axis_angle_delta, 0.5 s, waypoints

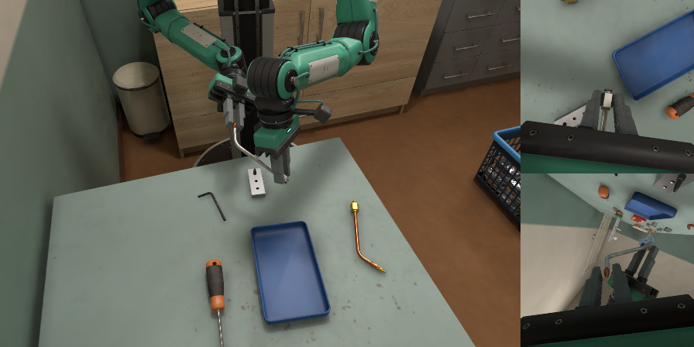R 460 -77 959, 99 -4 -10, -2 85 -53, 16. L 592 11 920, 24 8 -97, 81 -56 15, 19. Camera 1122 -90 1505, -68 7 -73, 11 99 -1

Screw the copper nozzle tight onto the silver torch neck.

right position: 0.0 0.0 0.0; rotation: -1.00 0.06 0.00 3.9
left position: 0.0 0.0 0.0; rotation: -0.77 0.63 -0.09 0.1; gripper: 0.0
